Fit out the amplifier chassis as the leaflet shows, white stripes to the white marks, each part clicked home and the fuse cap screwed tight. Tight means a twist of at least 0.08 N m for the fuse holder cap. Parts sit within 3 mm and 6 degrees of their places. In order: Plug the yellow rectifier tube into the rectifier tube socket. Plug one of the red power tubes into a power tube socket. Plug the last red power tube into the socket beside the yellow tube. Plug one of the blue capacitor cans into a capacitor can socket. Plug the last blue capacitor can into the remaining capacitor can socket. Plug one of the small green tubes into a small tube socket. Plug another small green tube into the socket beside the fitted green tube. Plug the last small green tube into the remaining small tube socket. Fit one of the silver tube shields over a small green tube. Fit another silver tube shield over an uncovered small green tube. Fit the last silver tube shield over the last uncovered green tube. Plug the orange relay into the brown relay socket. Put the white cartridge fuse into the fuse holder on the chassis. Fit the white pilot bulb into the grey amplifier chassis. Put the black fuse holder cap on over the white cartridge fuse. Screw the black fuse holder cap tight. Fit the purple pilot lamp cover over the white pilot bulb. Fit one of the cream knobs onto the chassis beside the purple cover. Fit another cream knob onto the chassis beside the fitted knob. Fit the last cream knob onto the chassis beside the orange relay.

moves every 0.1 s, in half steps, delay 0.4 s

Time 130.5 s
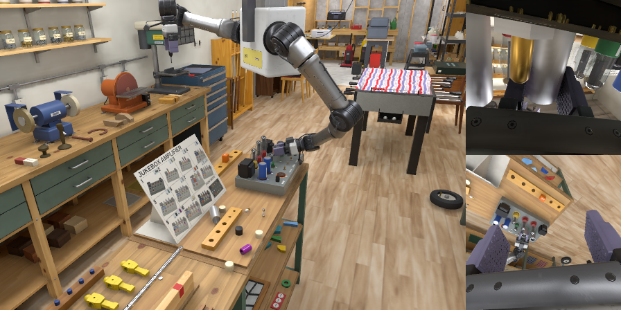C525 R426551653500600500464500593094e422517734 L546673642404525515485500401037e608609576

hold
L500496500499500498514
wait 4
L502502499500500500500
L500492500
L500476500
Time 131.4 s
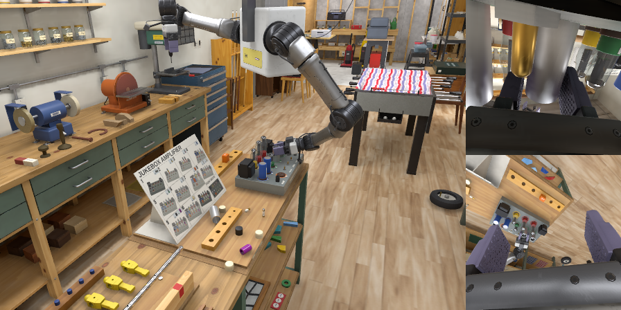C525 R426551653500600500464500593094e422517734 L545672642404526515485500401051e609608576

L500460500499500498497
L501448497499498498500
L491440484499488494500
L478438460499474483500
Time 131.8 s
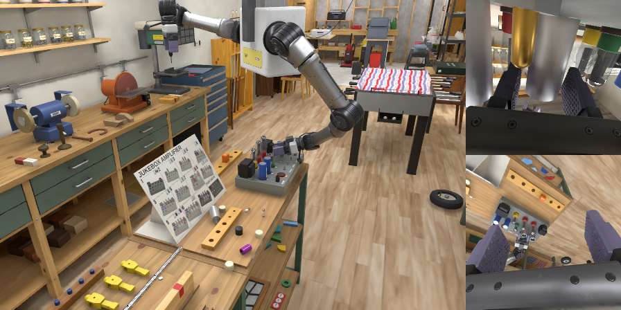C525 R426551653500600500464500593094e422517734 L545671642404525515485500401051e609608575

L456450430500460471500
L439472398502452464500
L427494381503448463500
L425508376508446464500e506502537
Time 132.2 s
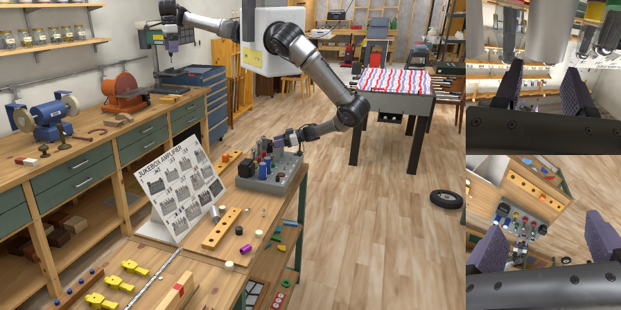C525 R426551653500600500464500593094e422517734 L543659639405532506493500400048e617600573

L426518378512444464500e484524533
L428524379514444463500e465544524
L429526381518444466500e446560516
L427528381522444466500e428572506
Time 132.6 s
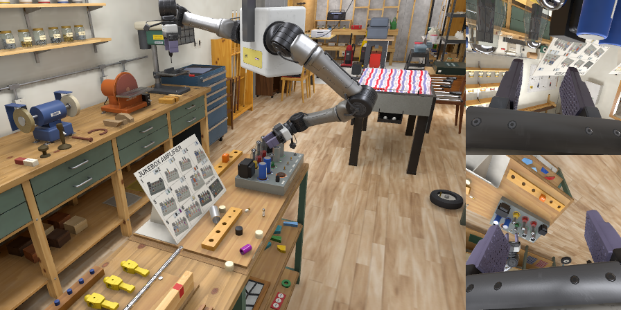C525 R426551653500600500464500593094e422517734 L532656619417552480524500403048e623595577

L429526385526446469500e414574499
L428526388529446472500e404572495
L429524389532446475500e393568491
L429524389534446478500e384562486
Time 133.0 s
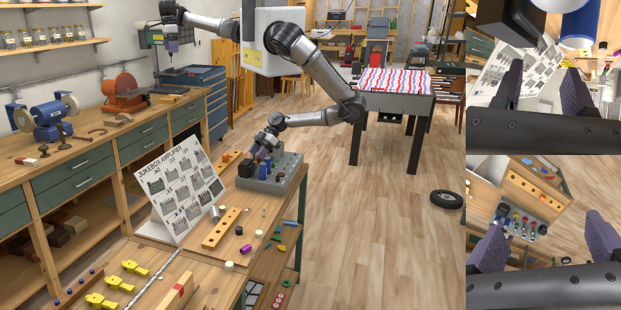C525 R426551653500600500464500593094e422517734 L515661591449576459563500423048e612606582

L428526392536446482500e378556482
L428528392537446484500e373546480
L427532395536446488500
L426538397538446492500
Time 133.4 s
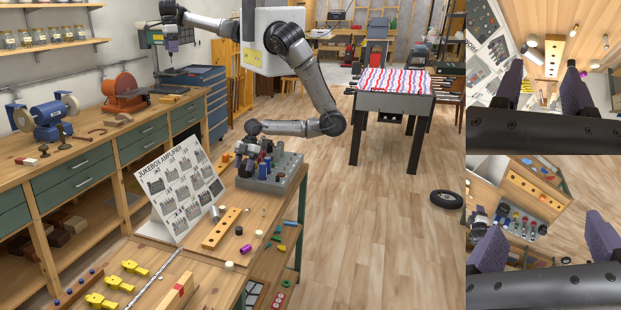C525 R426551653500600500464500593094e422517734 L500666568480591464588500452048e591620580

L432548408538448496500
L441558421535452500500
L458558444527462501500e417498485
L478550470517474503500
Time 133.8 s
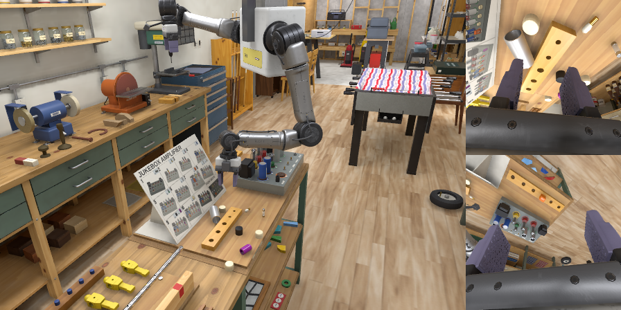C525 R426551653500600500464500593094e422517734 L487672549497599483599500484048e571627577

L491534491508484503500
L502516499
hold
L500500500
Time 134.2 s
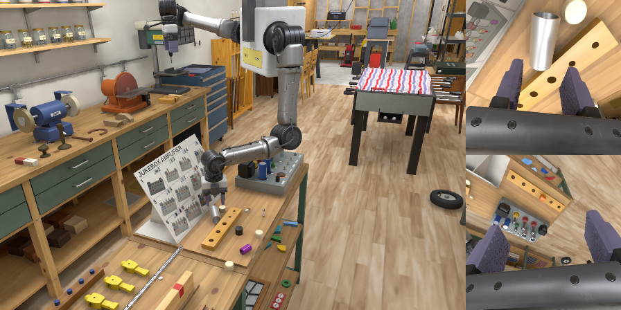C525 R426551653500600500464500593094e422517734 L476683534500600506599499515048e548628571

hold
L498502505507500497500
L495502513522498490500
L491504524537496484500
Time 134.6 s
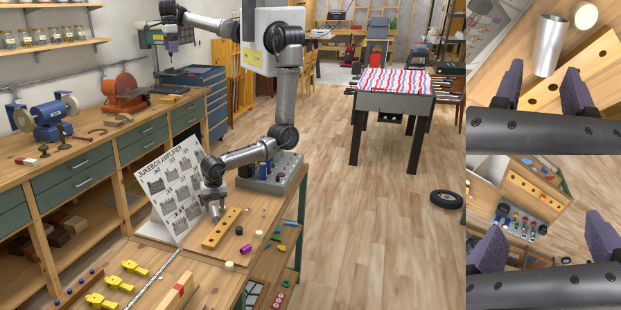C525 R426551653500600500464500593094e422517734 L475686534498600508598500520048e546628571

L488510532547498479500
L493524529542498481500
L500538515522500490500
L511546506507500497500
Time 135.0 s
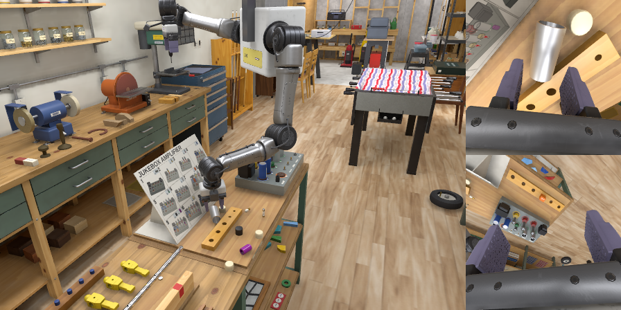C525 R426551653500600500464500593094e422517734 L474687536504597522597491521048e540627569

L512544501
L506530499498500501460
L503514501498500501460
L503504501500500500460
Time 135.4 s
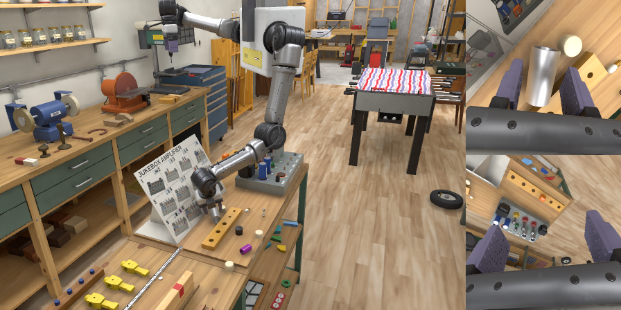C525 R426551653500600500464500593094e422517734 L474693540512591540596479518048e532624566

L500500500
L499498498500500500460
hold
L500500500
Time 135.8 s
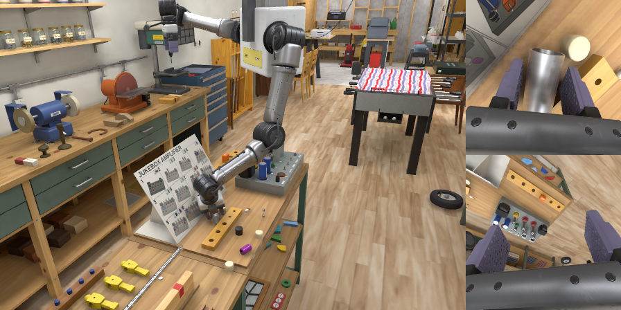C525 R426551653500600500464500593094e422517734 L475698540512591540596479518046e531624565

hold
hold
hold
hold
hold
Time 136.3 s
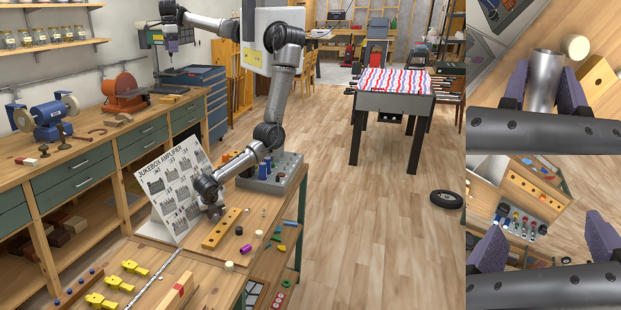C525 R426551653500600500464500593094e422517734 L475698540512591540596479518037e531624565

L500484500496504500500
L501466502491510500500
L514440511480524500500e548516524
L529424526470538502500
L551420550463548506500
L562426566459554507500
L573434579457558512500
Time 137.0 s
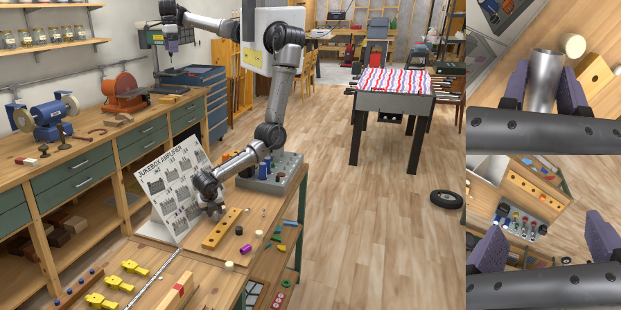C525 R426551653500600500464500593094e422517734 L475695540513592537597480516037e533625566

L577442588457560517500e641486522
L579450594458562523500e646472518
L579454598459562527500e646458507
L580456600463564530500e643444497
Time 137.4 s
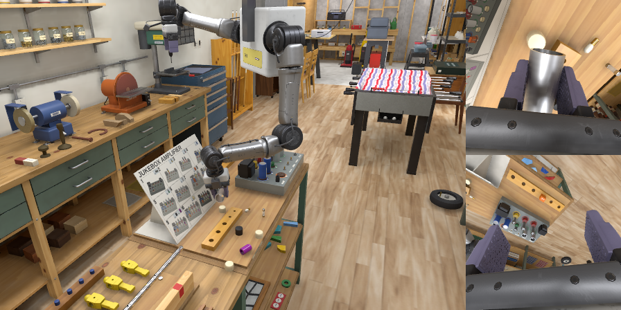C525 R426551653500600500464500593094e422517734 L484679549517598508598484490037e553628572

L578458601467564534500
L576458606469566538500
L576458606472566541500
L576458611478566545500
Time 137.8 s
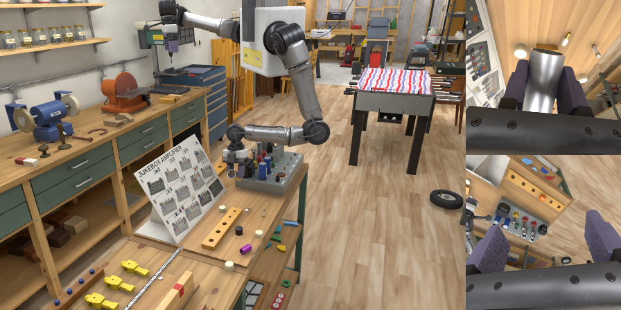C525 R426551653500600500464500593094e422517734 L500668568497596474588490453037e583623576

L577460614482566548500
L578470616486566548500
L581482622491568548500e527450453
L576508611496566545500e490486443
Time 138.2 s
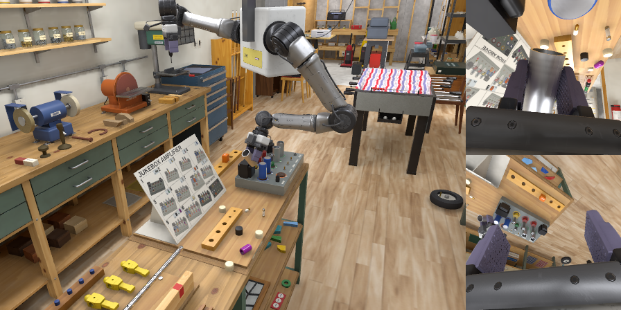C525 R426551653500600500464500593094e422517734 L515659589459583463560494421037e608608573

L563536592499560542500e467516451
L542550560501546532500
L520546530503532521500
L507530510502518510500
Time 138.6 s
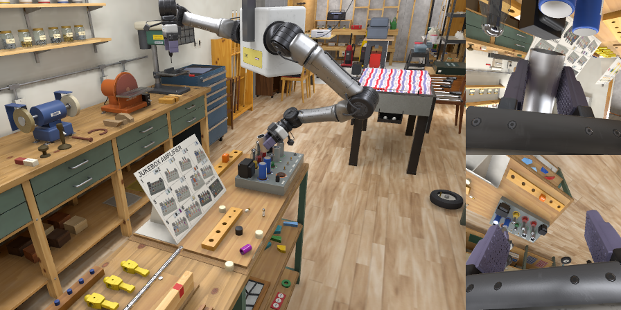C525 R426551653500600500464500593094e422517734 L531652612421559483520498402037e621593567

hold
hold
hold
L500504500
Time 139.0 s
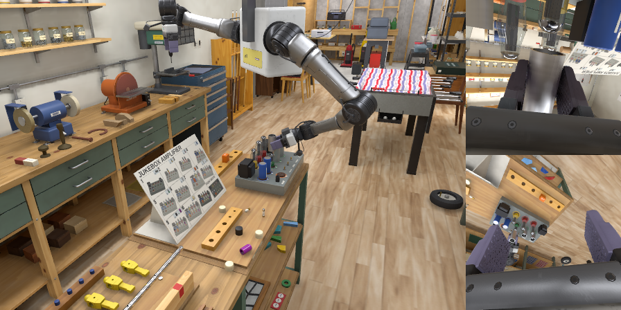C525 R426551653500600500464500593094e422517734 L540659626408539511488500401037e614597560

L500510500
L500520500
L500530500
L500538500
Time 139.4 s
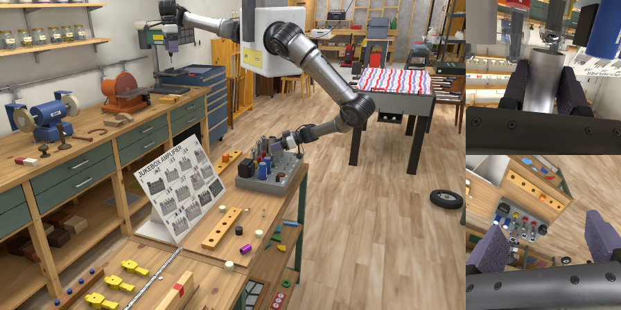C525 R426551653500600500464500593094e422517734 L540661626408537514485500401037e613598559

L499540498
L499538498499500498500
L500538500
L501538502
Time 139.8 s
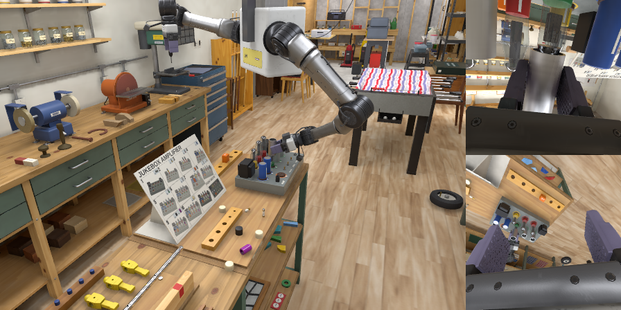C525 R426551653500600500464500593094e422517734 L540665626408537514485500401037e612600560

L502536499
L499522498
L500508500
hold
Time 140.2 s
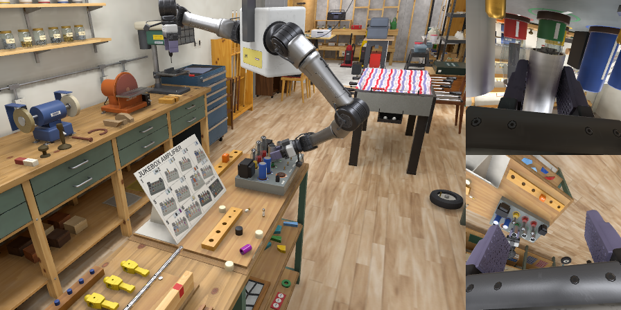C525 R426551653500600500464500593094e422517734 L540673626408538514485499401037e609603562

hold
L500502500
L500504500
L500506500
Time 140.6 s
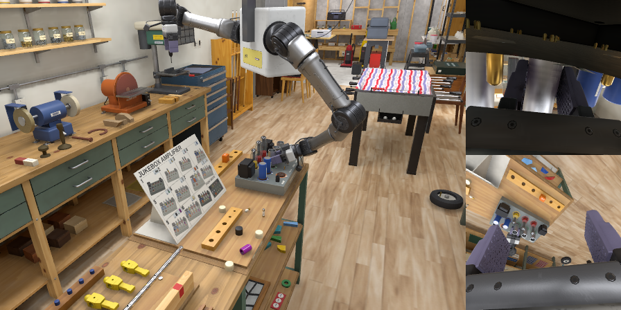C525 R426551653500600500464500593094e422517734 L540678626409538514485500401037e607606564

L500508500
L499510498
L497510499
L498512501
L500512500
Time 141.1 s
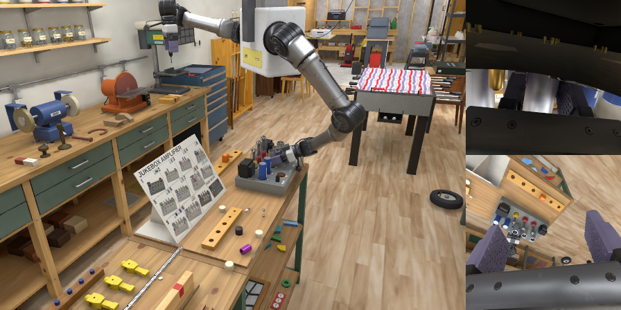C525 R426551653500600500464500593094e422517734 L540679626409538514485500401037e607606564

L498514501
L497514499
L497516499
L497514499
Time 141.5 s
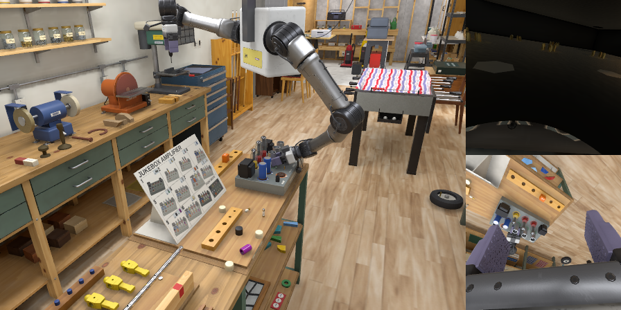C525 R426551653500600500464500593094e422517734 L540680626408537514485500401037e606607565

L497508499
L499504498
L500502500
hold
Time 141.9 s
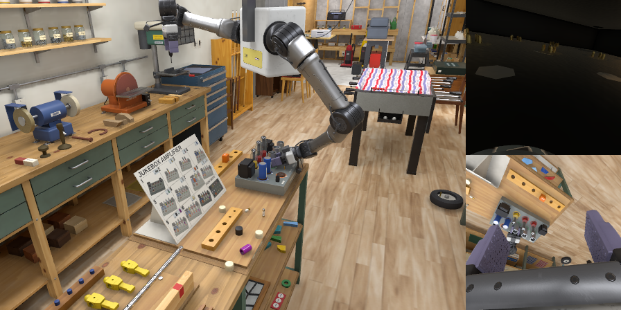C525 R426551653500600500464500593094e422517734 L540680626408536514485500401037e605607565

hold
L500500500
L502498499
hold
L502496499
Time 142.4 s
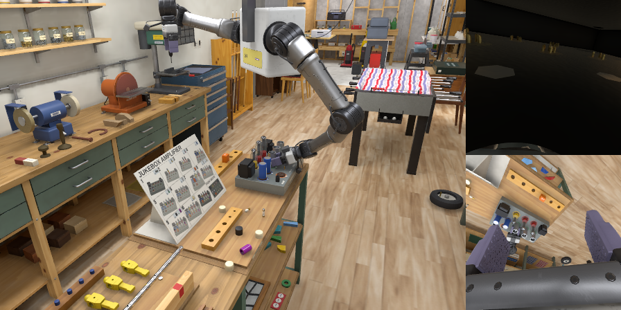C525 R426551653500600500464500593094e422517734 L540680626408537514485500401037e606607564

hold
hold
L502496499500500500513
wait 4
L499502498
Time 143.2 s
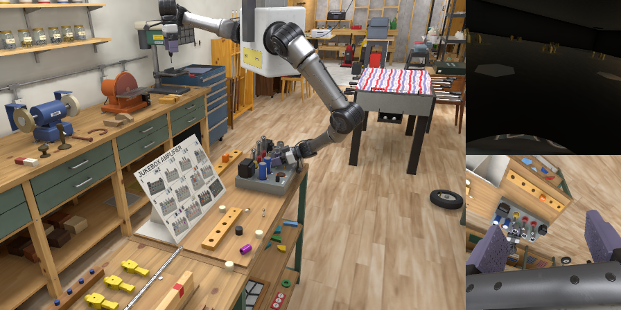C525 R426551653500600500464500593094e422517734 L540680626408537514485500401037e606607564

L499494498
L500476500
L500458500
L500446500
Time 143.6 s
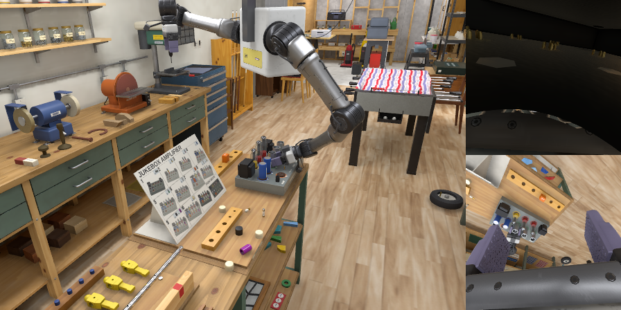C525 R426551653500600500464500593094e422517734 L541680626408537514485500401050e606607564

L500452500e508482479
Le481500471
Le459516466
L498500501e450522466
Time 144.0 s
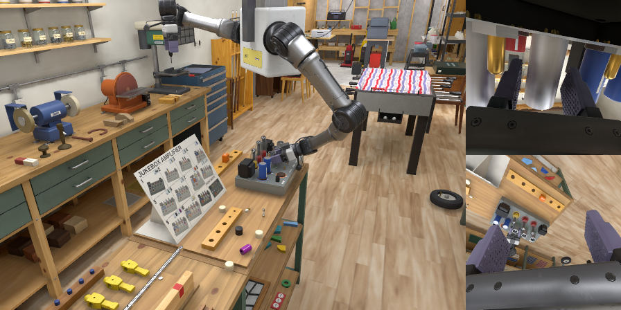C525 R426551653500600500464500593094e422517734 L540675626408538514485500401050e608605563

Le447522469
L500500500e446522472
Le445522474
Le444522477
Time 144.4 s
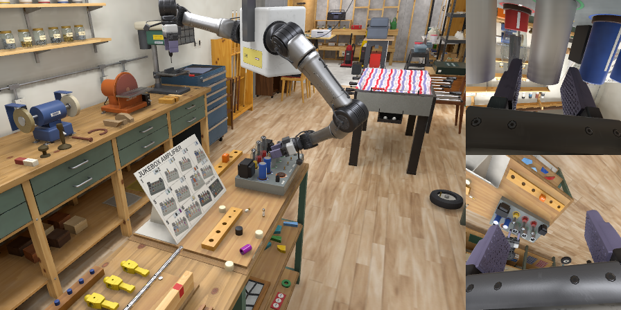C525 R426551653500600500464500593094e422517734 L540669626408538514485500401050e605604557

Le441520480
Le438520484
Le438520488
Le437520491
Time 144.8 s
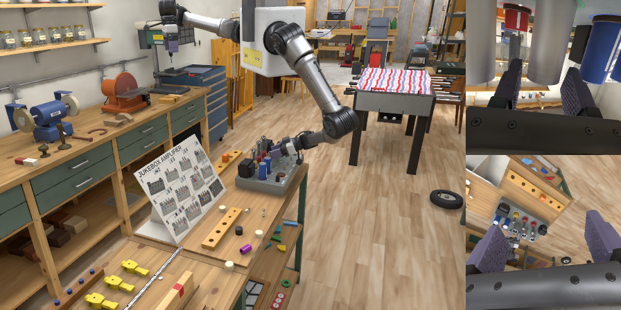C525 R426551653500600500464500593094e422517734 L540669626408538514485500401050e594608551

L500492500e444516492
L500470500499500498500e469502485
L496444500498500495500e497488477
L481426497496500482500e505478467
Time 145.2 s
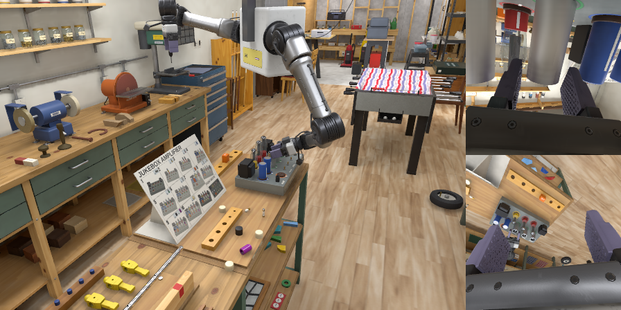C525 R426551653500600500464500593094e422517734 L540669626408538514485500401050e579613547

L454426494495500469500e494478463
L412452489495498460500e466488469
L381484489494500457500e435504483
L368512493493500455500e409518497
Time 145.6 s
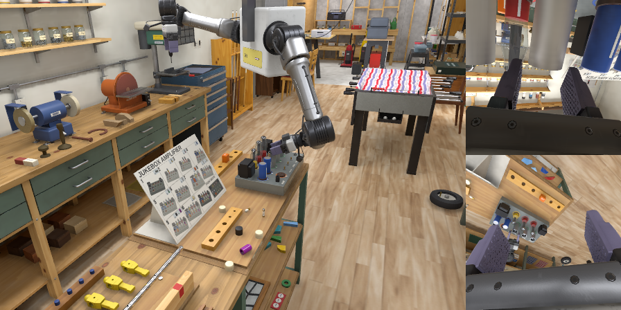C525 R426551653500600500464500593094e422517734 L540663626409539514485499401050e575613545

L374528502495498454500e397526515
L389534517496490458500e402536540
L412532528496476462500
L441524531500450471500
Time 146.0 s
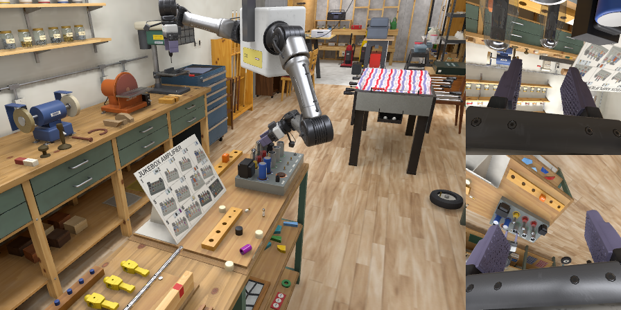C525 R426551653500600500464500593094e422517734 L524653624422562511485499401050e569611539

L461518526502428479500
L475516527503418483500
L476514530506418484500
L481514535509418485500
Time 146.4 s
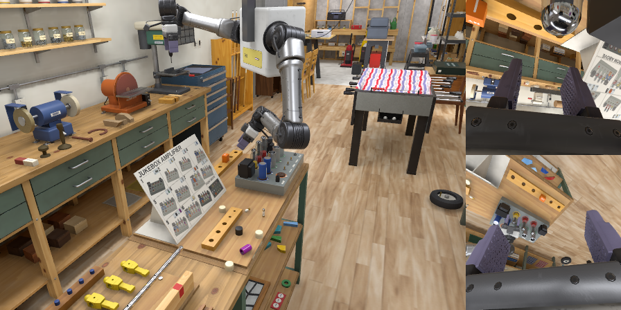C525 R426551653500600500464500593094e422517734 L501659626443582504493500400050e549618546

L482514539510416487500
L486512541512416488500
L486512543513418490500
L489512544514418492500
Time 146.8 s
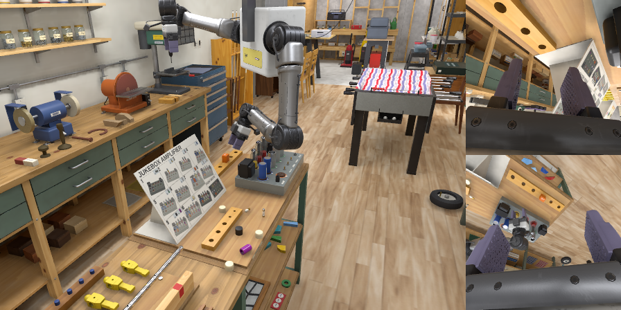C525 R426551653500600500464500593094e422517734 L493663633463590478551500414050e549629574

L488514547515418495500
L487514545517420499500
L487516545518420501500
L485518546516418502500e502486569
